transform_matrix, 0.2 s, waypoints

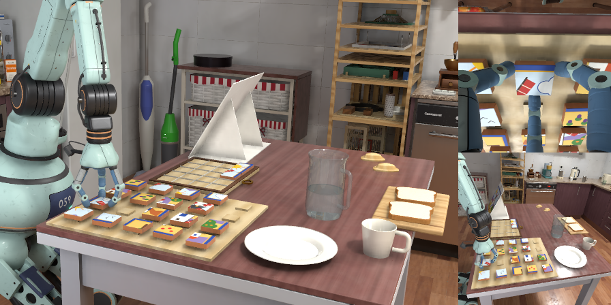R 243 -197 29, 0 0 -100, 63 78 0, 52, tips 0 -35 146, 30 18 146, -27 15 145. Base. Camera 852 -1445 527, -22 94 -26, 97 23 4
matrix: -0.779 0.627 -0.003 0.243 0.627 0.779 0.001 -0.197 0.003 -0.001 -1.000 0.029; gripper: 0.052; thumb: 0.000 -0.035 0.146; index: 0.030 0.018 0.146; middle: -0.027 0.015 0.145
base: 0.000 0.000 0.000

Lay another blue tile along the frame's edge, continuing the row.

matrix: -0.779 0.626 -0.003 0.243 0.626 0.779 0.001 -0.197 0.003 -0.001 -1.000 0.033; gripper: 0.036; thumb: 0.000 -0.028 0.145; index: 0.024 0.013 0.144; middle: -0.022 0.013 0.144
